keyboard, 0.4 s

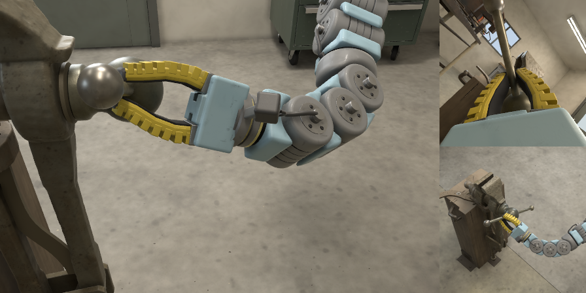R -102 205 370, -88 -41 -22, 27 -83 48, 12. Base. Camera 977, 0 60 80, 100 0 0

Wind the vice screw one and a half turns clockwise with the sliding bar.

> a5 r30 w41 k41 l5 x8
